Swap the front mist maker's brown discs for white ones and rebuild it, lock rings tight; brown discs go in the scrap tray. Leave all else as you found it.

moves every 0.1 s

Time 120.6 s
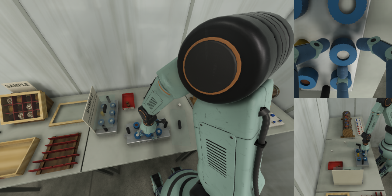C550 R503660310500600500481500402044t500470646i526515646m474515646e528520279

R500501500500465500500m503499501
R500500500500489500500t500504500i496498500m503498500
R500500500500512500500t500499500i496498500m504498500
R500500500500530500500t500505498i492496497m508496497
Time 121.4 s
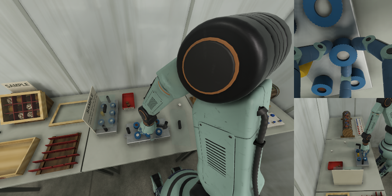C550 R503660310500600500435500424035t500475645i525508645m482517645e528520279

R500499500500508500500m530472473
Ri459487473m529470474
hold
Ri458488473m529469474
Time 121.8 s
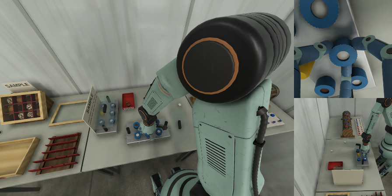C550 R502660310500600500433500426034t500475645i524508645m482517645e528520279

hold
R500498500i458489472m528468473
hold
R500498500
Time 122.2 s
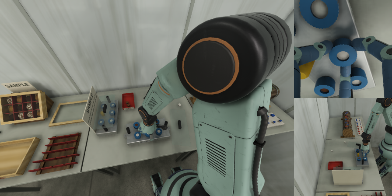C550 R503660310500600500433500425034t500475645i524509645m481516645e528520279

hold
Ri458489472m529467472
hold
R500498500500509500500
R500498500500523500500
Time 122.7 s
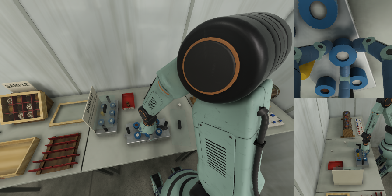C550 R503660310500600500430500429034t500475645i522510645m480515645e528520279

R499498500500531500500i459490473m530467472
R500498500500533500500
R500498501500525500500t501530484i458494474m527462471
R499498500500513500500t501530483i457498474m524459471
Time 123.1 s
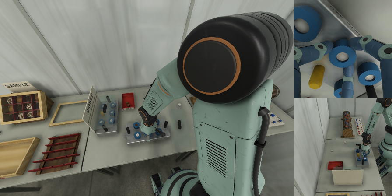C550 R503660310500600500407500462033t500475645i522504644m484521645e528520279

R499498502500505500500t501529485i459502477m522457472
Rt501527486i461504479m520456473
Rt501526487i462506480m519456474
Rt501514494i478502491m518474486
Rt500501500i500499500m501500500
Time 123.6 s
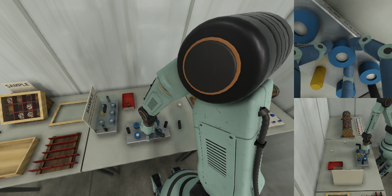C550 R503660310500600500406500465034t500475645i522504645m484521645e528520279

Rt500498500i502501500m498501500
R499498502t500496500i502502500m496502500
hold
Ri499502499
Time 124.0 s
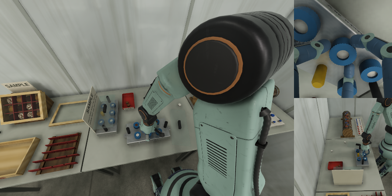C550 R502660310500600500406500466043t500470645i527505645m481524645e528520279

Rt500501499
Ri498502499m499500500
R500495500500501500500t500502500
R500485500500503500500
R498481501500511500500
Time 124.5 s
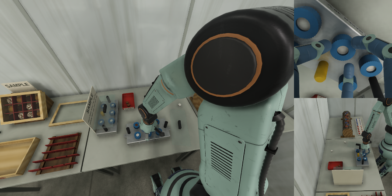C550 R502655310500600500405500470041t500472645i526507644m480524645e530518276

R494484504500523500500t500499501i501503501m498499501
R490489507499535500500t500497501i502506502m495496501
R487491509499545500500t500497501i502507502m494494501
R486493509500550499500t500497501
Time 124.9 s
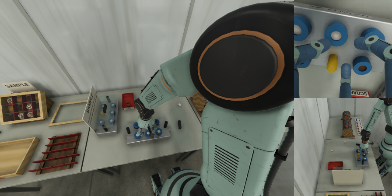C550 R498650313500600500404500527045t500470646i527513646m475519646e531517274

R487495509500551499500i501504501m497496501
R487496509500551500500m498498500
R487496509500551500500
R487496509500552500500
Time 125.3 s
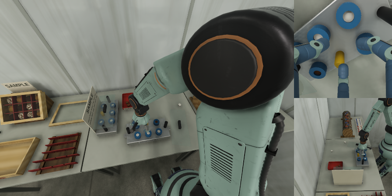C550 R492648317500600500451500587047t500469647i528515647m473516646e529518275

R487496509500552500500
R486496510500551500500
R485496511500551500500
R486496510500546500500
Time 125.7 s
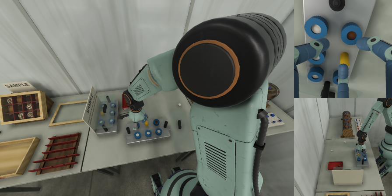C550 R486647322500600500525500597047t500469647i528515647m473516646e526520277

R487496509500536500500
R491497506500523500500
R496499503500510500500
hold
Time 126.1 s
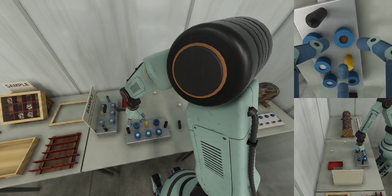C550 R483646324500600500551500586047t500469647i528515647m473516646e524521279

hold
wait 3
R500501500
hold
hold
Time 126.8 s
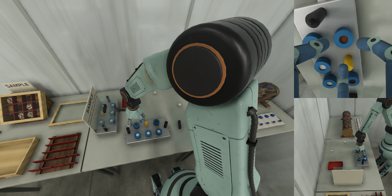C550 R483646324500600500551500586047t500469647i528515647m473516646e524521279

hold
R500510500
R501520500
R501525501
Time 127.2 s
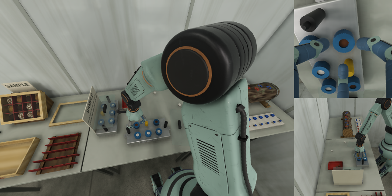C550 R483652324500600500551500586047t500469647i528516647m473516646e522523281

R500524501
R500520500
R500514500
R500507500
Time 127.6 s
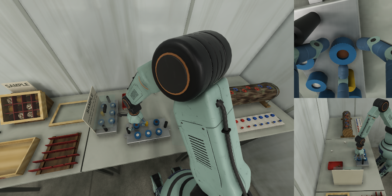C550 R483659324500600499551501586047t500469647i528516647m473516646e519527286

R500503500t500505500i495498500m504497500
hold
Rt500505500i495497500
Rt500501500i496498500m504498500
Rt500511496i487492494m513493495
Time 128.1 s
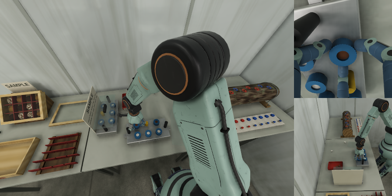C550 R483660324500600500551501586039t500472647i523514647m476514647e519527286

Rt500520491i476486486m524486487
R500500500500496500500t500524488i472484482m528484483
R500500500501476500500t500522490i474485485m525485485
R500499500501453500500m525486486
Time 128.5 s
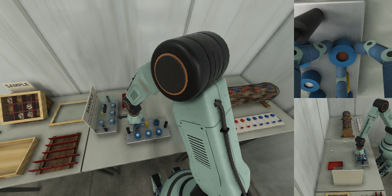C550 R483660324500600500529500596035t500475646i519516646m475510646e519527286

R501499500500442500500t500522489i476481484m530488483
R502499500500442500500t500517493i482486489m523491489
R501499500500451500500t500506498i494494497m509497497
R500499500501462501500t500499500i500502500m498499500
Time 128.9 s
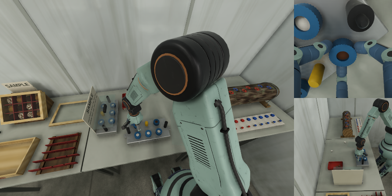C550 R483660324500600500452500588036t500474646i521515646m476511646e518527286

R501497500504482503500t500497500i501502500m496500500
R501495501508498505500t500497500i502503500m496501500
R500494502510503506500
R500495504509502505500
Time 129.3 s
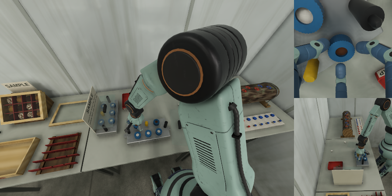C550 R483658325493599512447486584045t500469647i522518646m472512646e521524283

R504496511505501503500t500500499
R507497519t500502499
R503497524t500505498
R494498524t500508498
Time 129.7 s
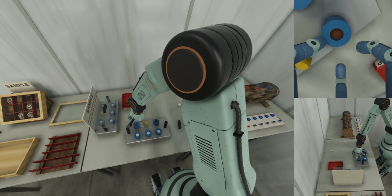C550 R485657331491599514447483583049t500463647i523518646m471512646e523524284

R483498519t500509498
R476499511t500510498
R473499499t500508498
R477499488t500502499i502500500
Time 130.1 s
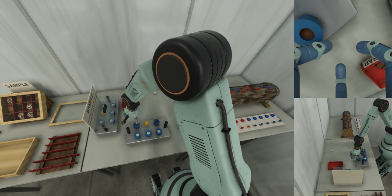C550 R475656336491599515447483583042t500474645i523518646m471512646e519527286

R487500481t500497501i503499500m501502500
R496501478t500495501i504498500m501503500
R506500479t500495502
R516501482t500493502
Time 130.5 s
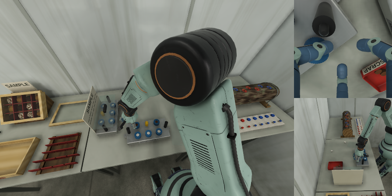C550 R473656328491598515448482583042t500475644i526517646m472514646e518525282

R524501490t500491503
R528502501t500489503
R525502514t500492502
R516503521t500494502
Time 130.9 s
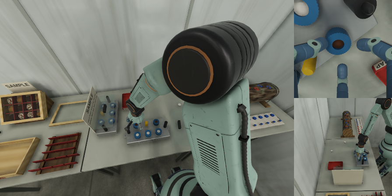C550 R483656328491599514448483584050t500464647i527516646m472515646e522523281

R504503523t500497502
R495501524t500502501
R486500520t500506499
R477500512t500510498
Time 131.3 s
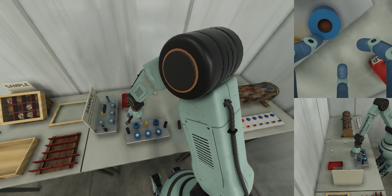C550 R481656336492599514446484583053t500460648i527516646m472515646e521526285

R472500500t500512498
R471499487t500508498
R484499478t500502500
R496500477
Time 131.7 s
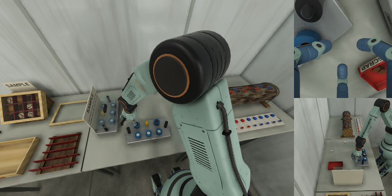C550 R473656333491598515447483583044t500473646i527516646m472515646e518527284

R507500479t500497501
R516500482t500494501
R524500490t500492502
R528501499t500489503
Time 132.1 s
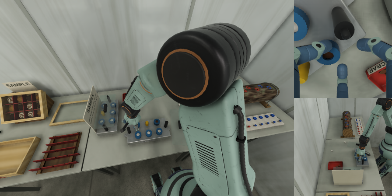C550 R479655325491598515448483584045t500471645i527516646m472515646e521523281

R521503506t500491502
R507504505
hold
Rt500499501
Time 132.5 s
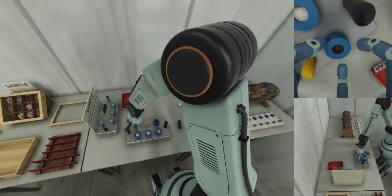C550 R482656326491599514448483584050t500463647i527516646m472515646e523523281

Rt500501500
Rt500503500
R503499505t500504500
R508499513
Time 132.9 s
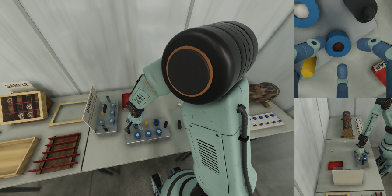C550 R483656327491599514448483583051t500463648i527516646m472515646e523523281

R507499521t500505499
R500499525t500507498
R489499522t500509498
R479500516t500510498
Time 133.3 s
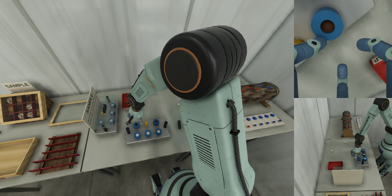C550 R483656335491599514447483583050t500464647i527516646m472515646e522525285

R474500505t500509498
R473499493
R481499485
R491500479t500497500m500501500
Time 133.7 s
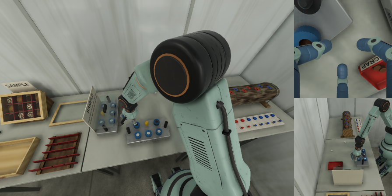C550 R473656333491599515448483583043t500474645i527516646m472515646e518527285

R502500478t500496501
R511500480t500493502
R519501486t500491503
R527501495t500488503
